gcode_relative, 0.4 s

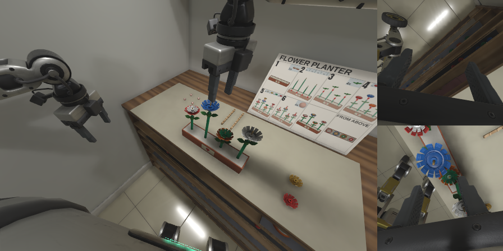R 428 13 274, 1 0 -100, 76 -65 0, 51. L 312 390 141, 0 0 -100, 99 16 0, 78. Base. Camera 116 20 468, 65 17 -74, 26 -97 0

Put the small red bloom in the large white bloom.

T1 G91 G1 X-40.8 Y-81.2 Z-31.0 A0.0 B0.1 C-0.2 S50.9
